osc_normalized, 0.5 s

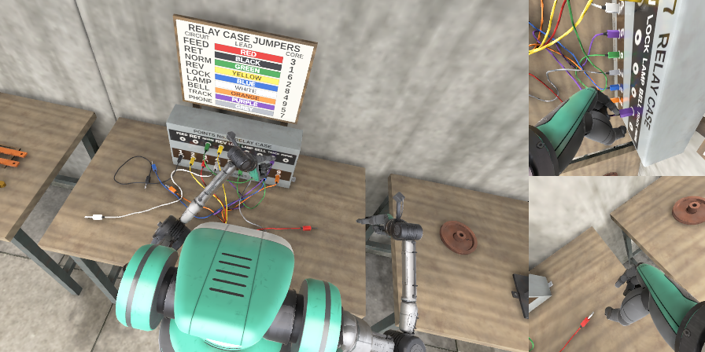R 467 -389 1021, 23 70 -68, 59 -66 -47, 28, tips 15 17 125, 15 76 125, 6 43 74, -9 40 66, -21 39 60. L 611 -11 1058, 64 -72 -27, 4 -32 95, 13, tips 15 -28 125, 14 -69 126, 7 -43 71, -10 -40 64, -21 -39 58. Base. Camera -199 -31 2055, 60 2 -80, 18 -98 11

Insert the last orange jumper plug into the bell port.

[0.000, 0.000, 0.000, 0.000, 0.000, 0.000, 0.42, 0.000, 0.000, 0.000, 0.000, 0.000, 0.000, 0.000, 0.000, 0.000, 0.000, 0.000, 0.000, 0.000, 0.000, 0.000, -0.444, 0.243, 0.089, 0.049, 0.021, -0.031, 0.43, 0.006, 0.047, 0.000, 0.001, -0.080, 0.001, 0.002, 0.002, 0.008, 0.000, 0.001, 0.006, -0.002, 0.000, 0.006, 0.002, -0.001, -0.001]
